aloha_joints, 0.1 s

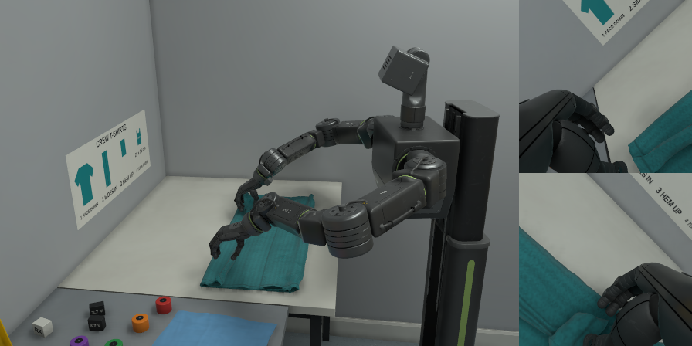R joints 63 65 -77 113 41 -65 67, 528 -285 47, 0 0 -100, 99 -17 0, 30, tips 13 18 104, 17 61 105, 3 60 105, -10 61 103, -23 63 92. L joints 85 49 -100 113 31 -56 77, 573 141 101, 24 -4 -97, -96 16 -25, 30, tips 13 -18 104, 18 -60 106, 3 -61 105, -11 -61 103, -23 -63 92. Torso joints 653. Base. Camera 456 1356 775, 1 -94 -34, -100 -1 -3
[1.482, 0.859, -1.738, 1.977, 0.536, -0.985, 1.336, 0.37, 0.013, -0.018, 0.104, 0.018, -0.060, 0.106, 0.003, -0.061, 0.105, -0.011, -0.061, 0.103, -0.023, -0.063, 0.092, 1.095, 1.126, -1.351, 1.966, 0.709, -1.142, 1.171, 0.37, 0.013, 0.018, 0.104, 0.017, 0.061, 0.105, 0.003, 0.060, 0.105, -0.010, 0.061, 0.103, -0.023, 0.063, 0.092, 0.653, 0.000, 0.000, 0.000]

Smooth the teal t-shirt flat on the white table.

[1.482, 0.858, -1.739, 1.977, 0.535, -0.986, 1.336, 0.37, 0.013, -0.018, 0.104, 0.018, -0.060, 0.106, 0.003, -0.061, 0.105, -0.011, -0.061, 0.103, -0.023, -0.063, 0.092, 1.086, 1.123, -1.354, 1.956, 0.699, -1.131, 1.172, 0.37, 0.013, 0.017, 0.105, 0.017, 0.061, 0.105, 0.003, 0.060, 0.105, -0.010, 0.061, 0.103, -0.023, 0.062, 0.091, 0.653, 0.000, 0.000, 0.000]
